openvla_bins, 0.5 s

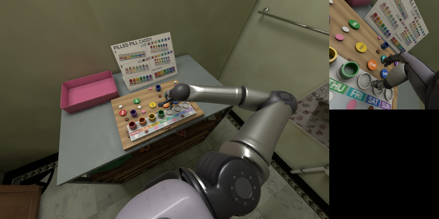R 27 -39 619, -1 57 82, -25 -79 55, 54, tips 12 6 105, 20 72 106, 6 72 106, -8 34 55. Base. Head -26 55. Camera 590, 0 -57 -82

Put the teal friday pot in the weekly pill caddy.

186 88 166 129 161 177 171 128 128 128 128 128 128 128 128 128 128 128 128 128 128 128 128 128
